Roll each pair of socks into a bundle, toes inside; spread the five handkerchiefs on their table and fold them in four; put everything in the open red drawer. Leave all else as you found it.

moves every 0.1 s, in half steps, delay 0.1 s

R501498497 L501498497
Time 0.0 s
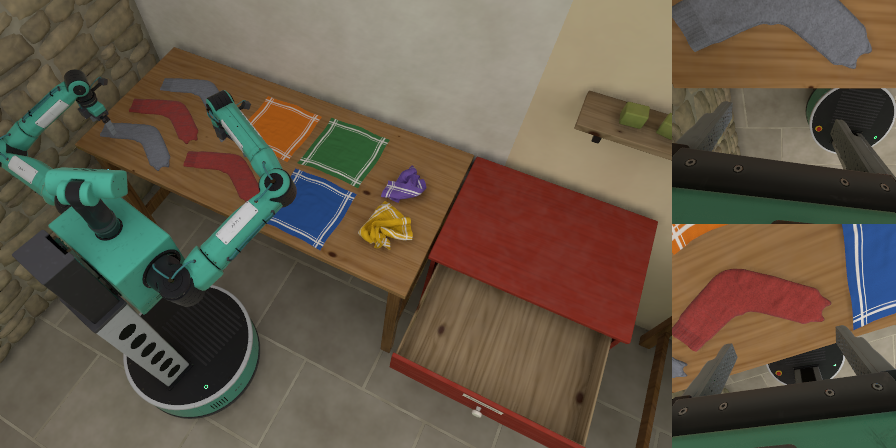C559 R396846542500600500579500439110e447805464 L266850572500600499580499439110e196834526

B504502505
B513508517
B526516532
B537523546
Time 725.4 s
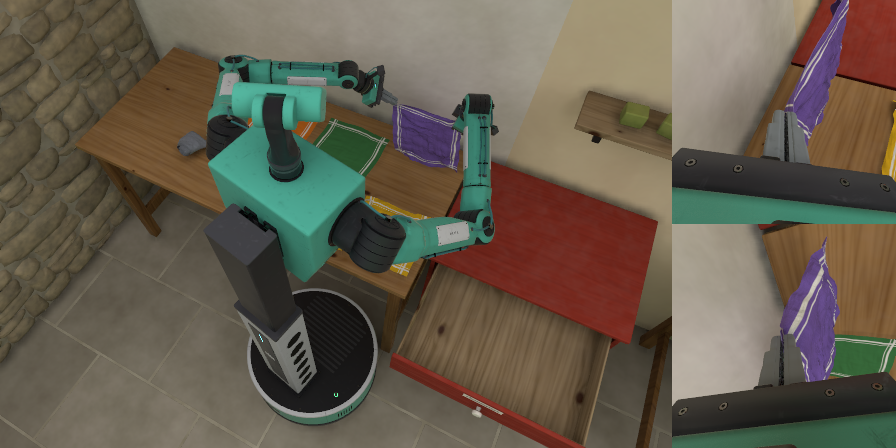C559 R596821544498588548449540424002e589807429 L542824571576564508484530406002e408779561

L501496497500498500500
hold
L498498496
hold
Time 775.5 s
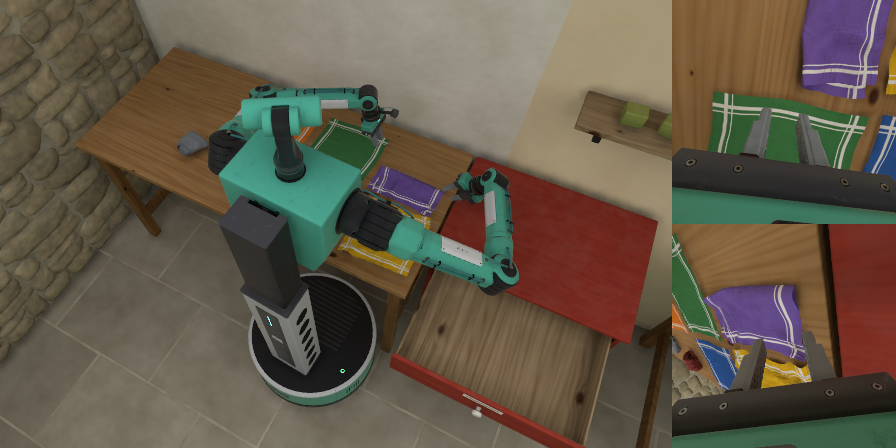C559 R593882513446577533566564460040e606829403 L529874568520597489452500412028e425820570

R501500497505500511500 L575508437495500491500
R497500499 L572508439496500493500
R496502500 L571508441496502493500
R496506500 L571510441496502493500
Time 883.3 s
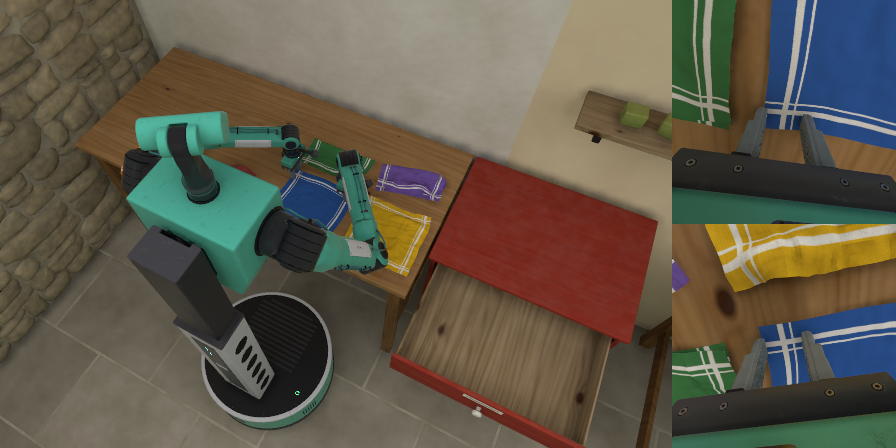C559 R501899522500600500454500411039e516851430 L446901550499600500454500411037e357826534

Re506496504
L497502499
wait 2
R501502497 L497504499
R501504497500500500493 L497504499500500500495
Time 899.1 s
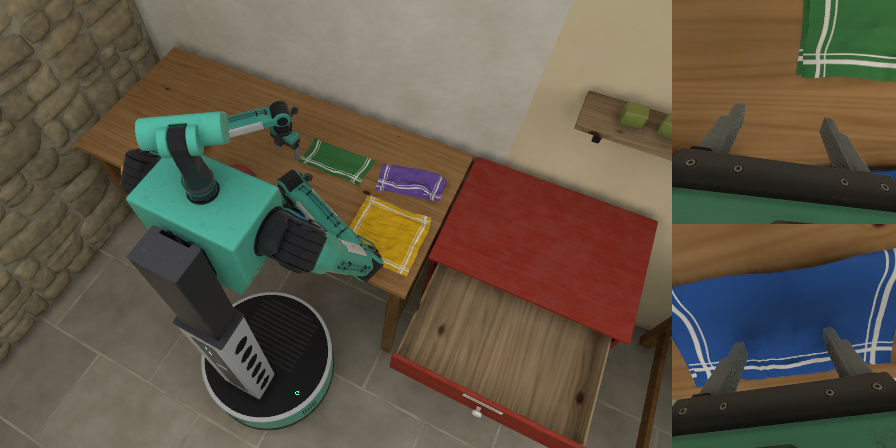C559 R451894495500600500590500457084e512854426 L439882562500600500580500440084e351828533

R500510500
R499520498
R500526496
R501524497
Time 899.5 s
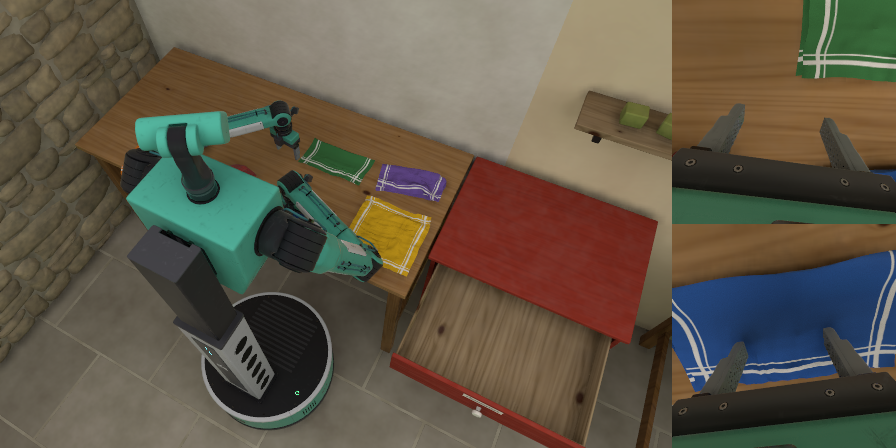C559 R451896496500600500590500457084e512855426 L439883562500600500580500440084e351828533

R501514497
hold
hold
R499502498
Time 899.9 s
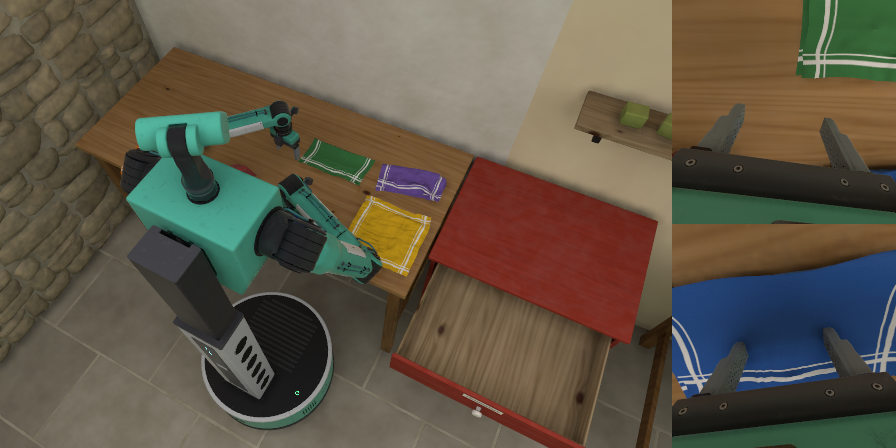C559 R451899495500600500590500457084e511855425 L439883562500600500580500440084e351828533

R499504498
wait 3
R501504497500502500500
R503504501500514500500e498500501
R505504504500526500500
R506504508500532500500
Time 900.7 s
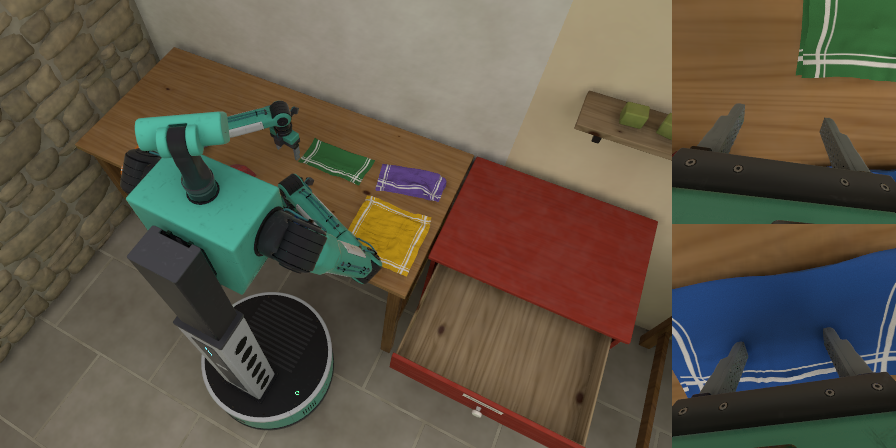C559 R452899496500600500587500451084e511855425 L439883562500600500580500440084e351828533

R510504511500534500500
R514504515500534500500
R516504519500532500500
R516504519500532500500
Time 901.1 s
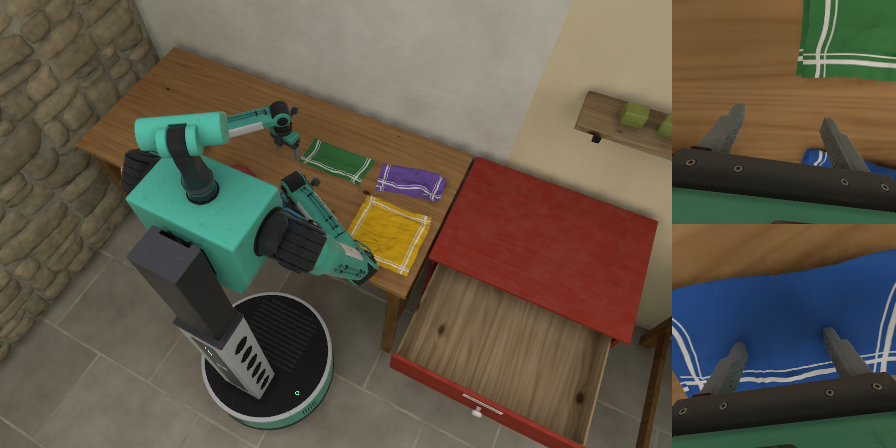C559 R454899499500600500573500432084e508857424 L439883562500600500580500440084e351828533

R518504518500532500500
R518504518500532500500
R514504515499534498500
R512504510499534498500
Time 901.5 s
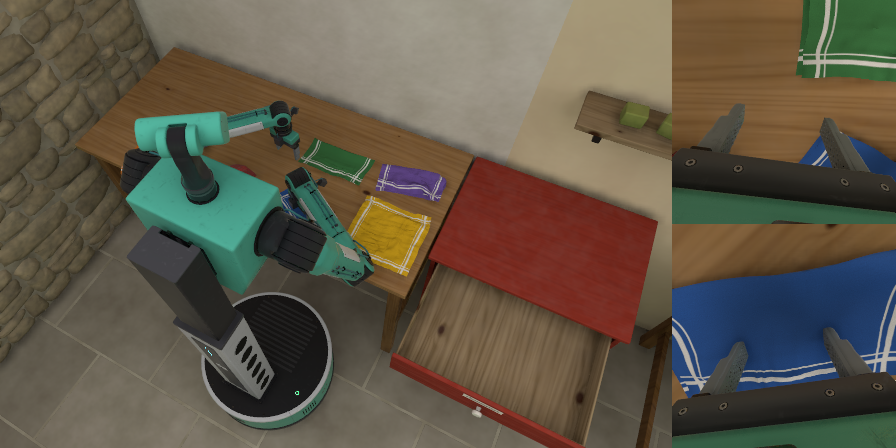C559 R457899503500600500555500416084e505858424 L439883562500600500580500440084e351828533

R510504506502532499500e489504497
R510504502502534499500e489504497
R506504499499534498500
R503504496500534500500
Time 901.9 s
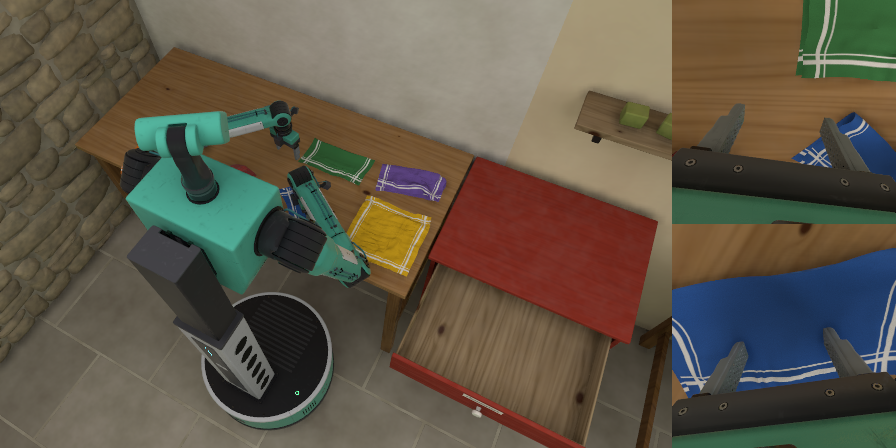C559 R459899505500600500533500405084e502859423 L439883562500600500580500440084e351828533

R503504496500536500500
R504504495500536500500
R504504495500534500500
R503504496500534500500
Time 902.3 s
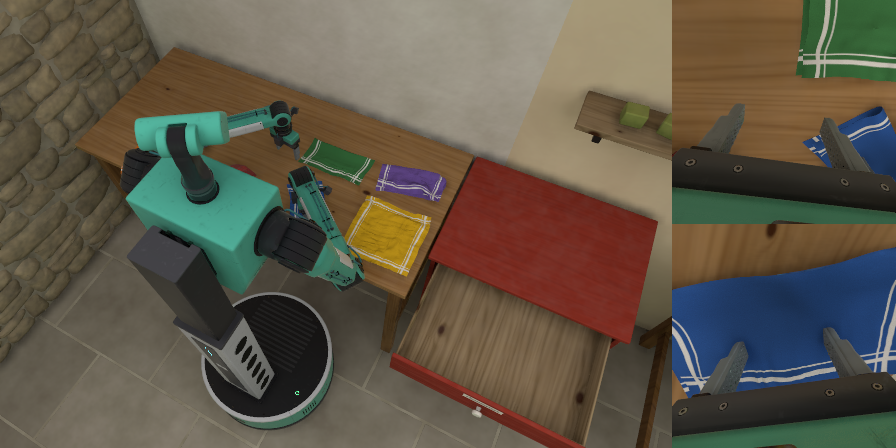C559 R459899505500600501508501400084e498861421 L439883562500600500580500440084e351828533

R503504496499536498500
R504504495499536498500
R503504496500534500500e483506493
R503504496500536500500
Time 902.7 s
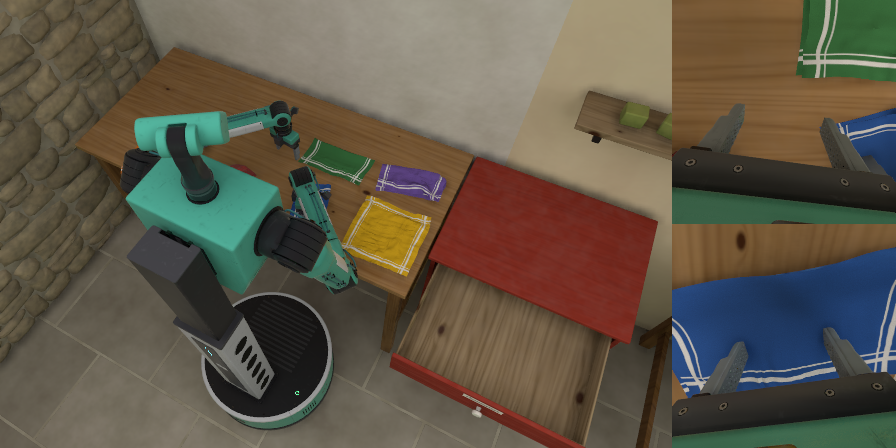C559 R460899504500600500482500402084e493863419 L439883562500600500580500440084e351828533

R504504495500534500500
R503504492500524500500
R497504486500516500500
R494504479500512500500
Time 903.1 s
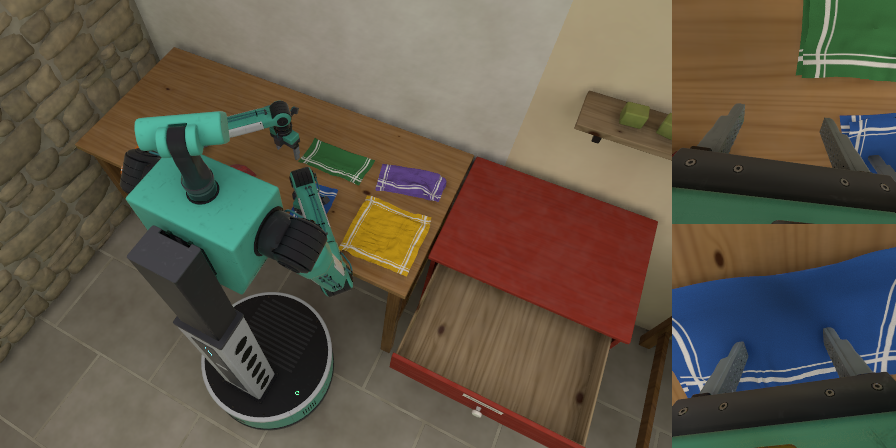C559 R460899504500600501463501407084e489864417 L439883562500600500580500440084e351828533

R490504471500510500500
R488504468498510501500
R486504469498508501500
R491504478
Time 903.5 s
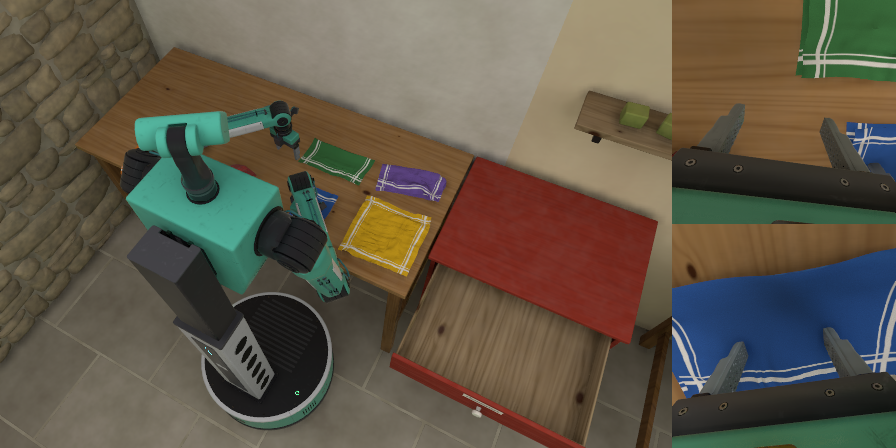C559 R459899499500600500456500410084e486866412 L439883562500600500580500440084e351828533

R496504488499502498500
hold
hold
R497504490e505500497
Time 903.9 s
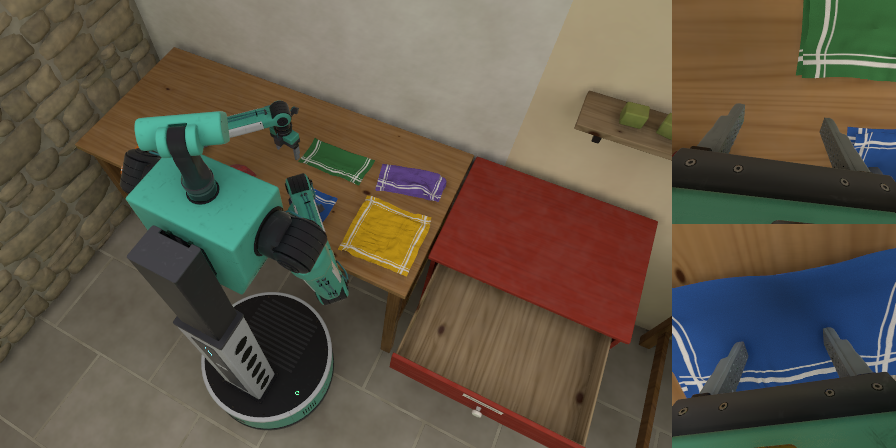C559 R458900497501600500455500411084e485866410 L439883562500600500580500440084e351828533

R494504485e505500493
R494504483
R494504483
hold
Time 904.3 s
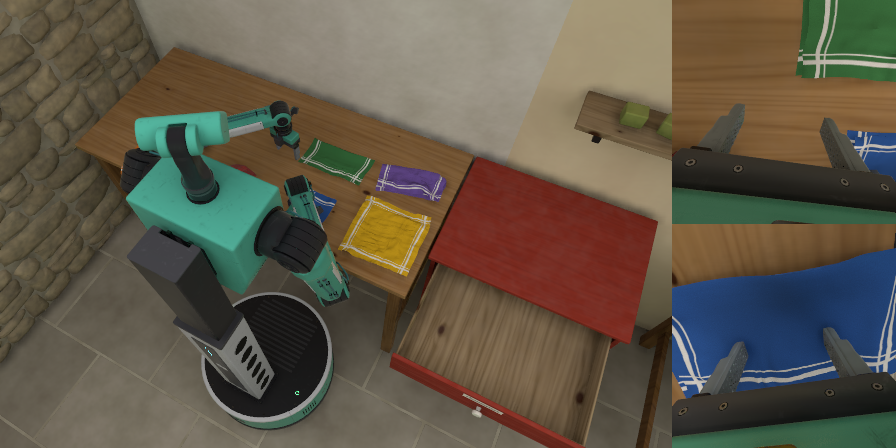C559 R457900495501600500454501411084e486866409 L439883562500600500580500440084e351828533

R498504492
hold
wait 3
R500480496 L512500501501498502500
R500458496 L523502502501496502500
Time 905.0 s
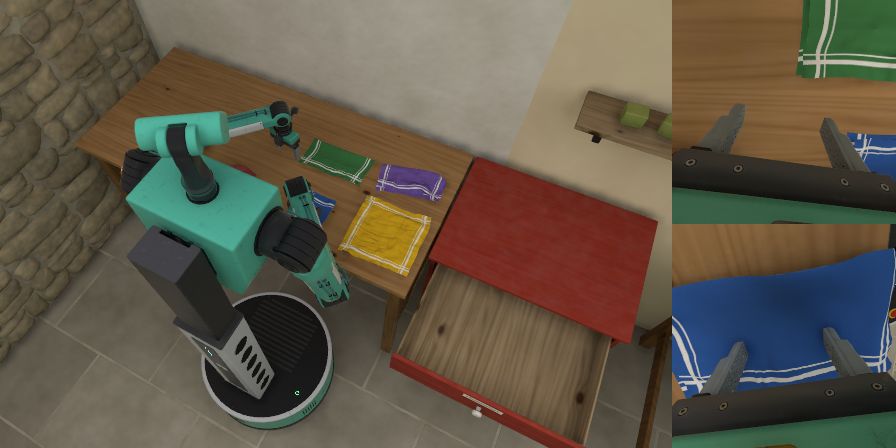C559 R456900494501600500454501411084e486867408 L439883562500600500580500440084e351828533

R499452498 L530504501500496500500
R501460497500500500493 L530504502500496500500
R504470498 L533504503500494500500
R511478499500500500494 L535506502500494500500
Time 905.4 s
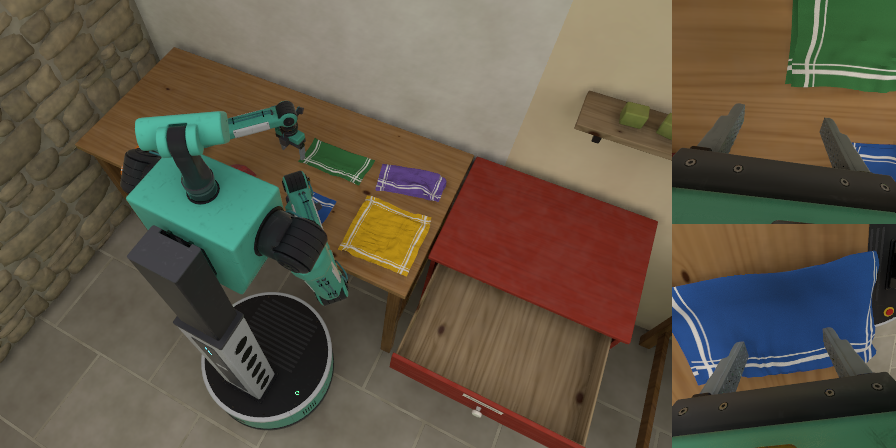C559 R456892494501600500454500411083e485866410 L444884563500600500581500442084e358828533

R520482499e518496509 L539508502500494500500
R529484499500500500493 L542508503502494499500
R537486497 L544510502502494499500
R543486496500500500494 L546512501500494500500
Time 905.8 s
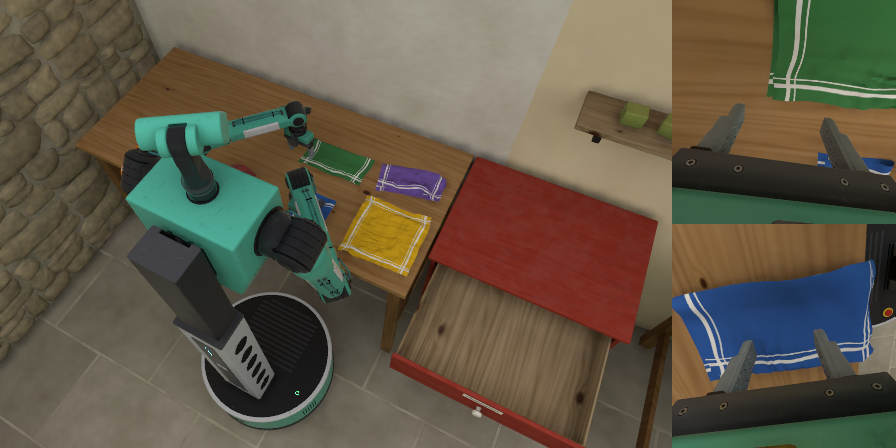C559 R460887494501600500454500411064e488866411 L454886564500600500584500446084e367829532

R553488498e538492499 L549512500500494500500
R562490498500500500493e546490497 L552512500502494499500
R571490498e546490494 L555514501502494499500
R575492498500500500493e546488492 L556516500500494500500
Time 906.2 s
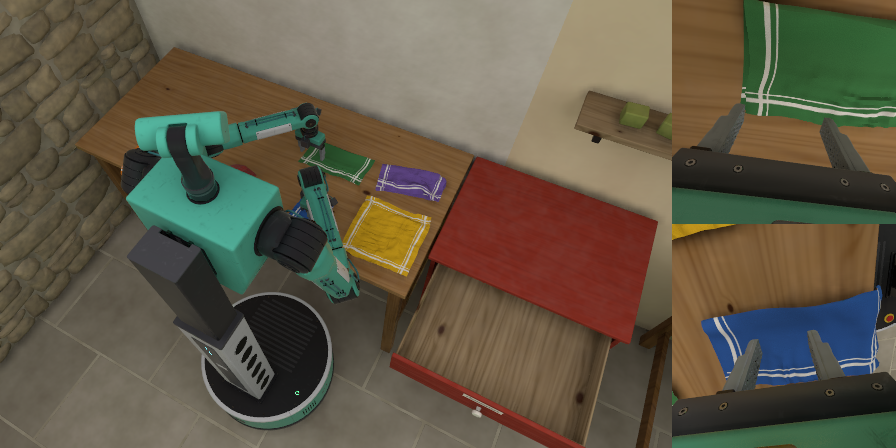C559 R472884494500600500454500411051e495864410 L464889565500600500587500450084e378828531

R582494498 L558516499500494500500
R589494497500500500494 L563518499
R595494496e556480487 L565520500502496499500
R590496496e577470488 L562518502501494497500
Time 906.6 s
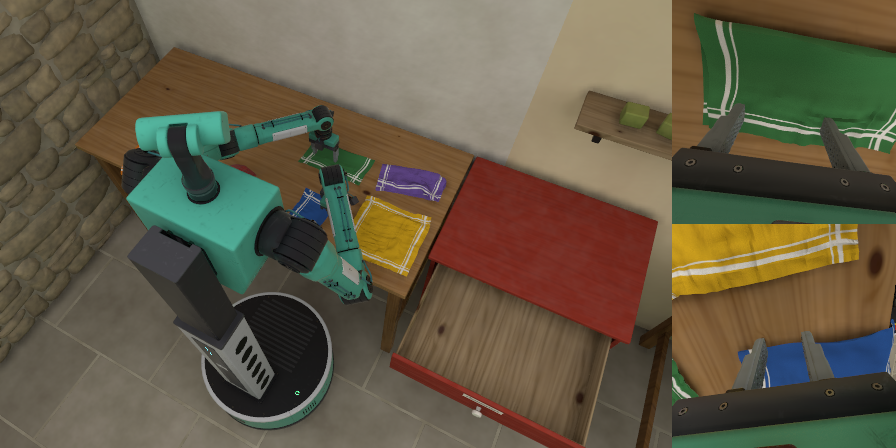C559 R487883494500600500454500411038e505862408 L475893566499600500588500453084e394826527

R557498498e560474494 L538510499
L511500499500498500500
hold
hold
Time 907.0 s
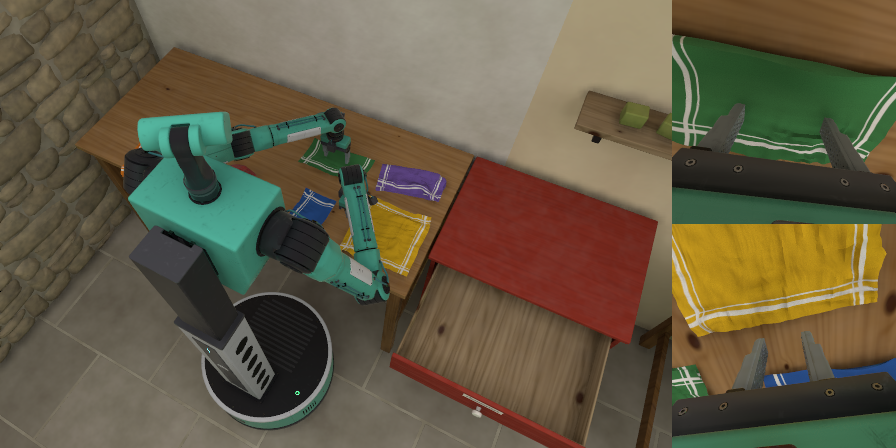C559 R503883493500600500454500411038e516857406 L487896566500600500590500456084e405822524

hold
hold
L500510496
R499498498 L498520496
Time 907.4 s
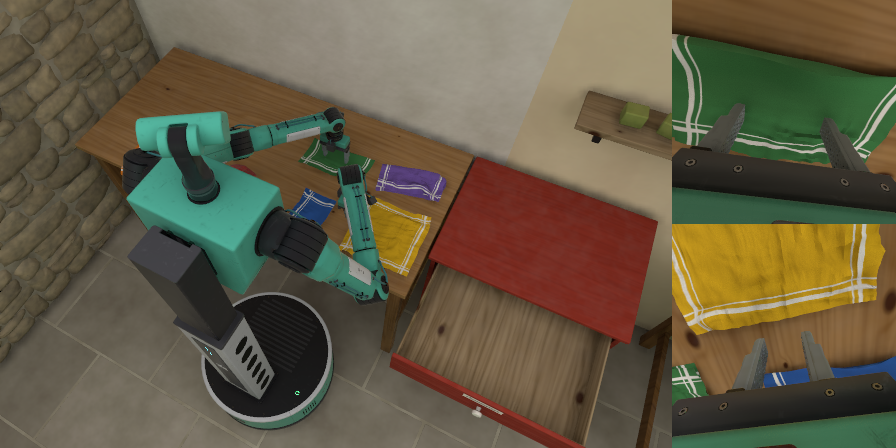C559 R502883493500600500454500411038e516857406 L486896566500600500590500456084e405822524

L497524499
L497520499
L497512499
hold
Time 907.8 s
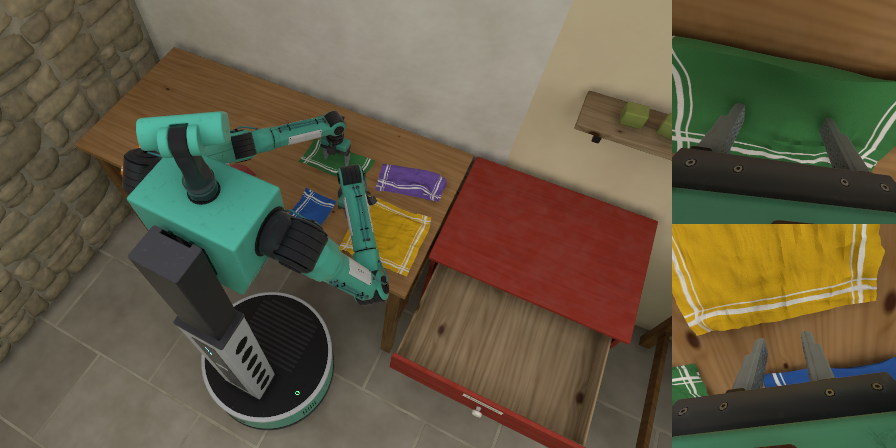C559 R503883493500600500454500411038e516857406 L486901566500600500590500456084e407823522

hold
hold
hold
L497504499499502498500
L494504501499514498500
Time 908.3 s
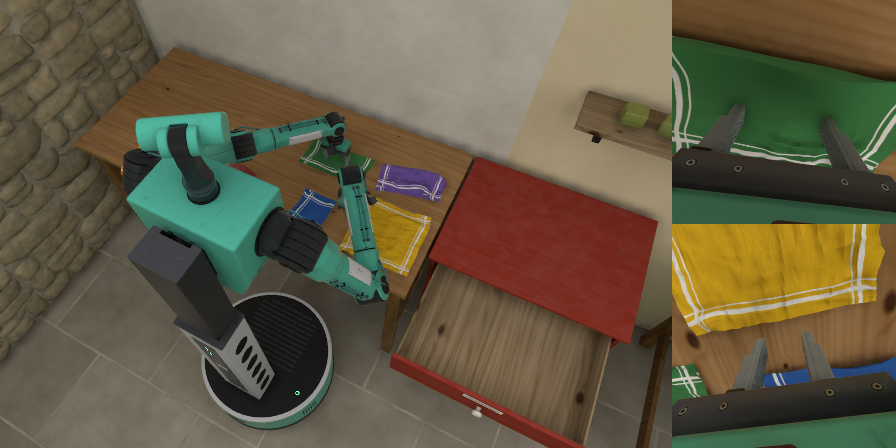C559 R503883493500600500454500411038e516857406 L486901566499600500590501456084e408823522

L490504503499526498500
L484504508499532498500
L479504511499534498500
L472504516499534498500
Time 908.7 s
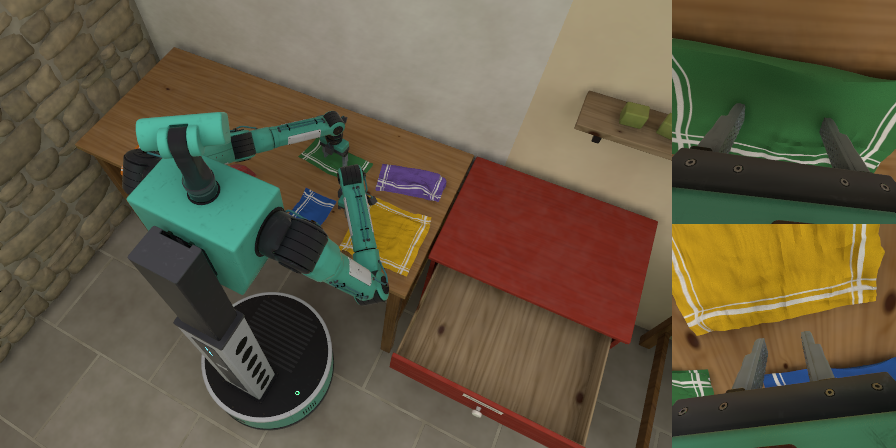C559 R503883493500600500454500411038e516857406 L485901567499600500580501440084e407823522

L469504518499534498500e478498514
L467504519499534498500e475496517
L464504521499534498500
L463504519499534498500
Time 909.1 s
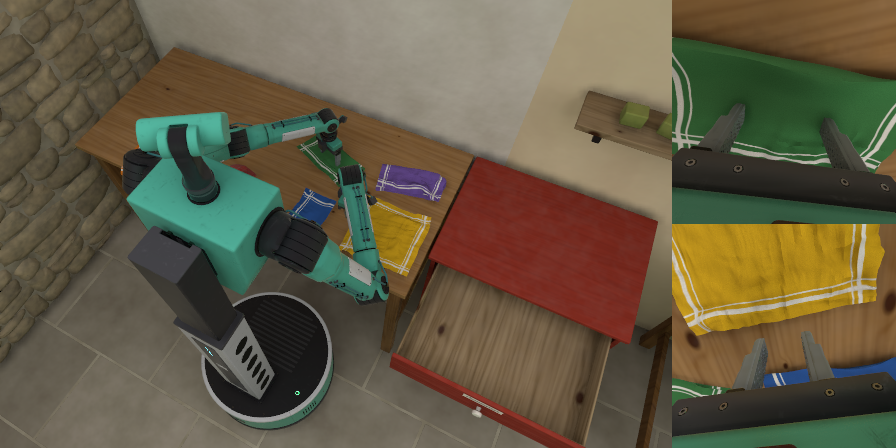C559 R503883493500600500454500411038e516857406 L479901571500600500562501422084e402822526

L464504518500534500500
L466504517500532500500
L467504515499532498500
R498498501e508494503 L466504513499534498500
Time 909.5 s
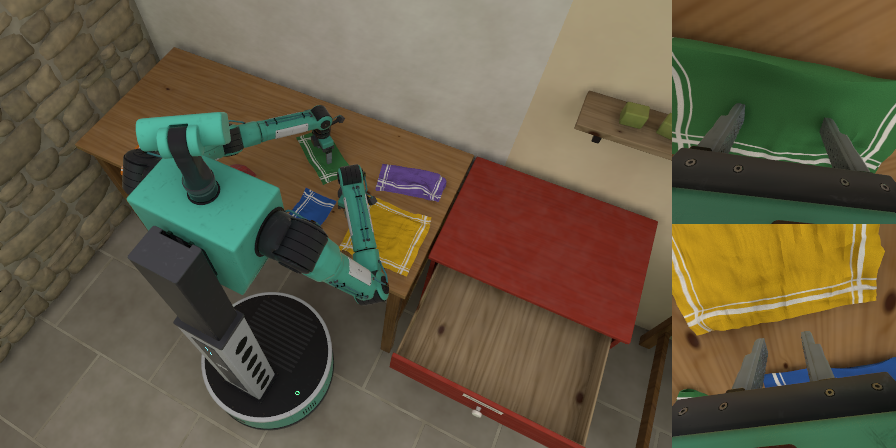C559 R503883493500600500454500411038e516857406 L473901575500600501541501409084e396823529

Re515490503 L468504512500536500500
R499500503e518490504 L465504511498536501500
R499500503e519490506 L466504508498536501500
R499498503e517488507 L464504509500536500500
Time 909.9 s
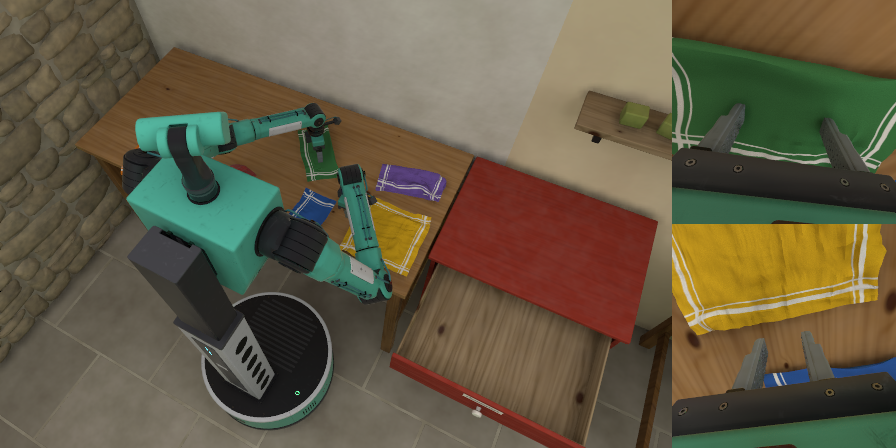C559 R502883494500600500454500411038e519856406 L466901578500600500515500401084e390823531

R500498504e517488507 L463504507500536500500
R499500507e516488510 L462504506500534500500
R499500507e515490512 L466504504500534500500
R499500507e510494511 L467504501500536500500
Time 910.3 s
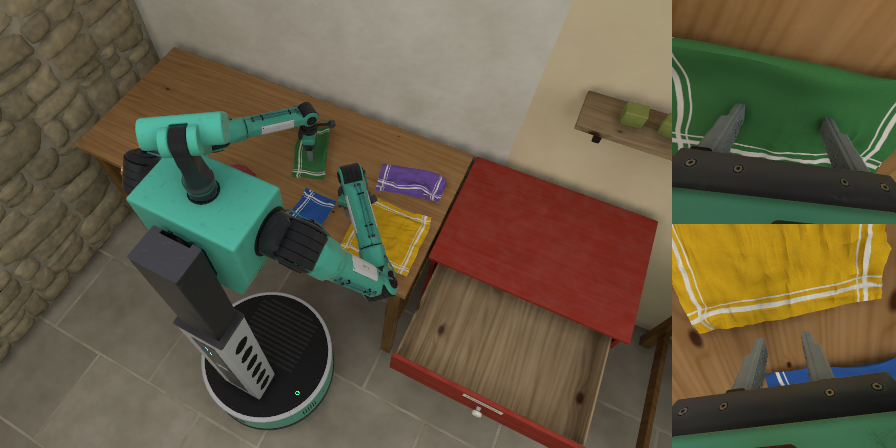C559 R503883495500600500454500411038e523853407 L460901580500600500489500401084e383823533

R500500509 L468504499500536500500
R499500512 L471504497500536500500
R499500512 L476504492500534500500
R499500512 L476504483500522500500
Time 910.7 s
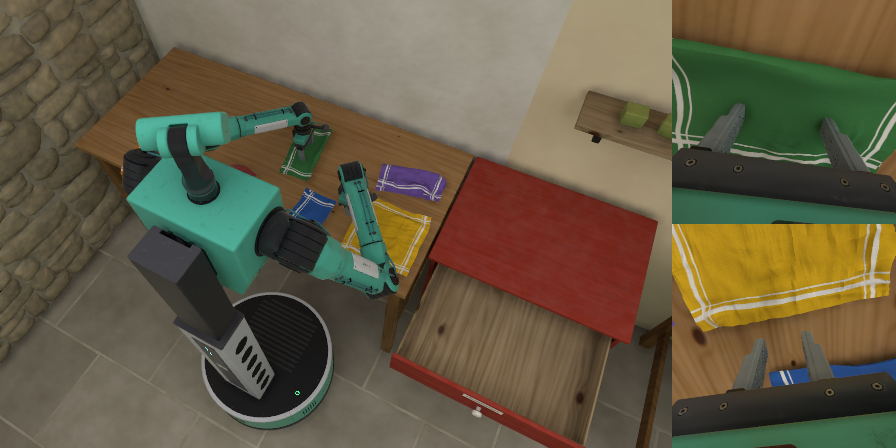C559 R503883497500600500454500411038e524852409 L455901579500600500463500407084e376823535

R499502512 L473504473501510502500
R500502513 L469504462
R501500515 L466504450500502500500
R501500515 L462504443
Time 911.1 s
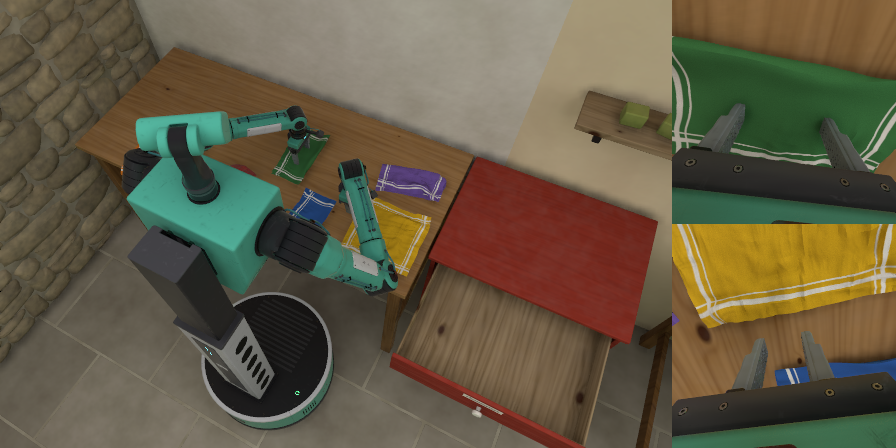C559 R503884501500600500454500411038e523852412 L449901573500600500456500410084e368824535

R501500515 L460504440500502500500e446508496
R501502515 L461504437500504500500
R502502517 L464504438
R503502519 L466504439
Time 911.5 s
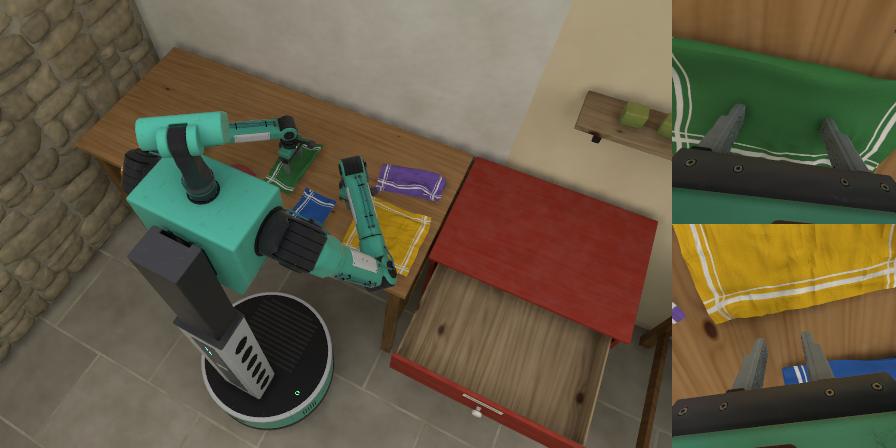C559 R504885504500600500454500411038e522852415 L442901561500600500455500411084e356826534

R503502519 L468504442
R501502520 L469504444
R501502520 L468504442
R502502521 L468504442
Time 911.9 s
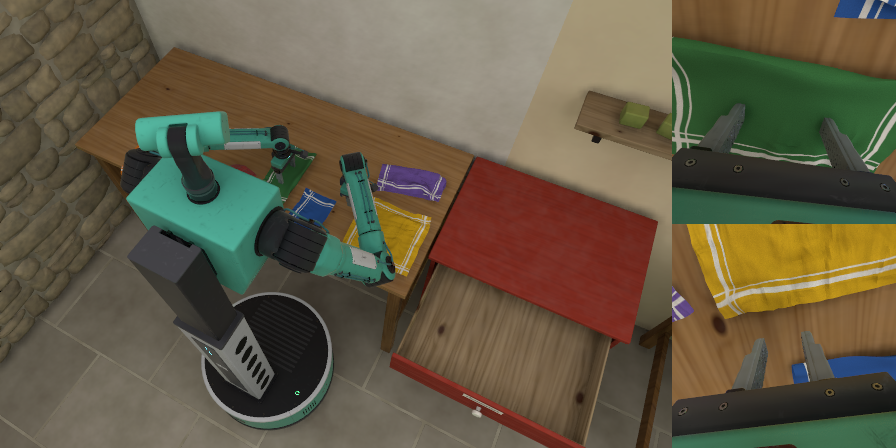C559 R504885508500600500454500411038e521851419 L437901550500600500455500411084e347828532

R502502521 L468504442
R502502521 L467504440
R503502523 L467504440
R503502523 L467504440
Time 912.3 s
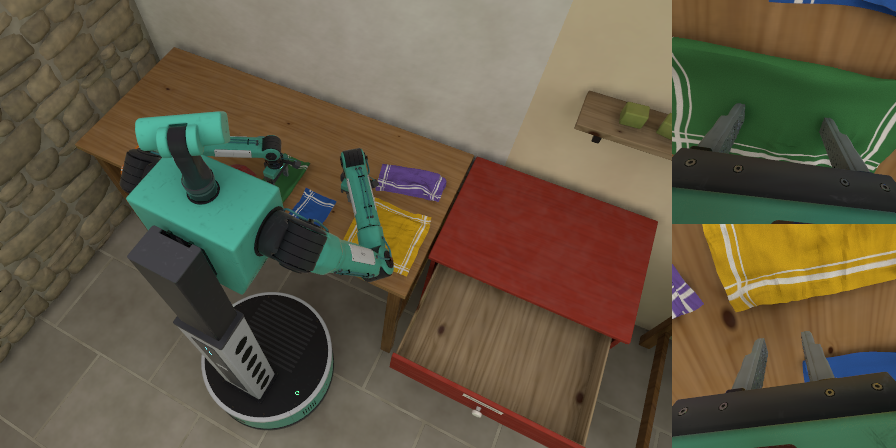C559 R505886514500600500454500411038e520851423 L430901537500600500454500411084e339829529

R503502523 L467504440
R503502523 L467504440
R504502525 L468504438
R504502525 L468504438
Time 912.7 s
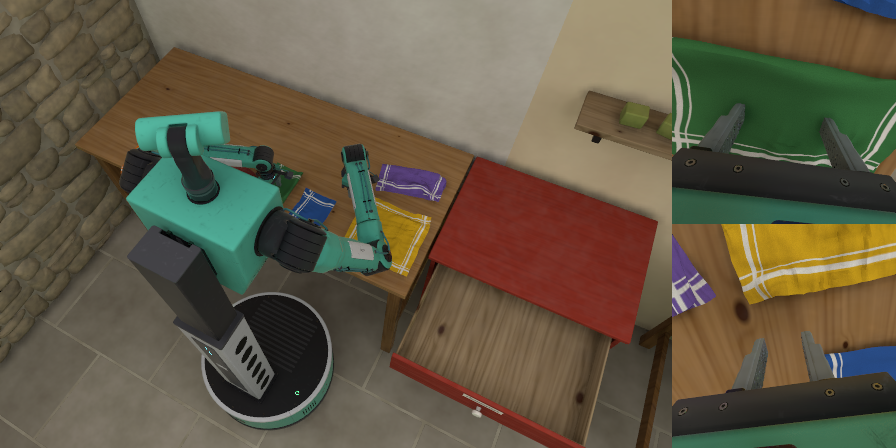C559 R506887520500600500454500411038e519850428 L423901525500600500454500411084e332830526

R503502523e501488524 L468504442
R501500515 L479504464
L492504484
hold
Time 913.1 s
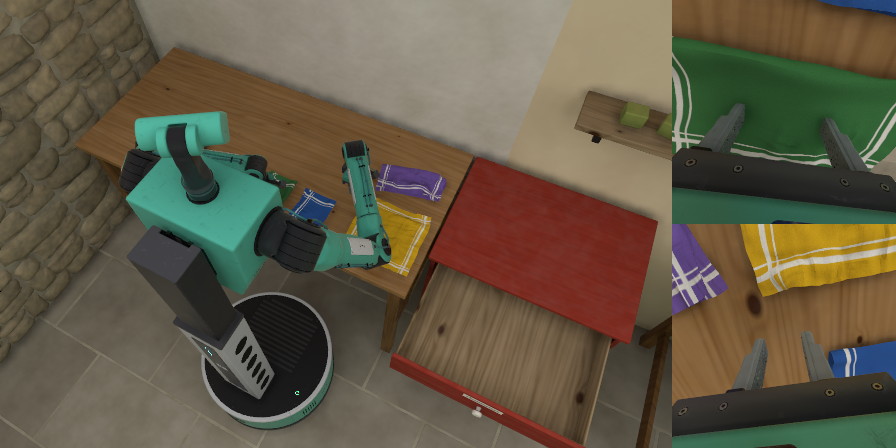C559 R506888524500600500454500411038e519848432 L419901516500600500454500411084e327831523

hold
L495504494
L493504490
hold
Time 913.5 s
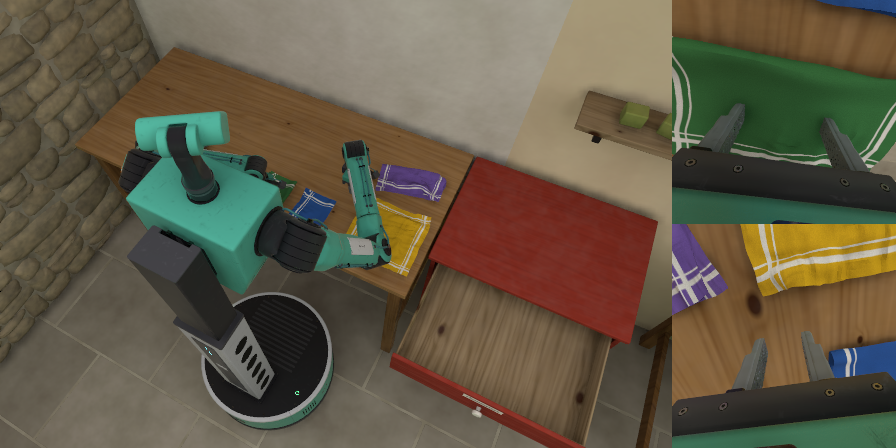C559 R506888524500600500454500411038e519848432 L418901515500600500454500411084e327831523

L497504495
hold
hold
L498484496
L498466496e500486513
